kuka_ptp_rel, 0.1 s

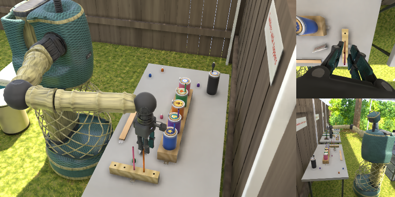R joints 117 64 62 85 102 88 -150, 778 -556 237, 1 0 -100, -20 -98 0, 23. Torso joints 562. Base. Camera 1065 -1313 1147, -27 73 -63, 94 34 -1

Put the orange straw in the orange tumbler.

PTP_REL {A1 -0.55, A2 0.04, A3 -0.25, A4 0.13, A5 -0.17, A6 -0.79, A7 0.05}
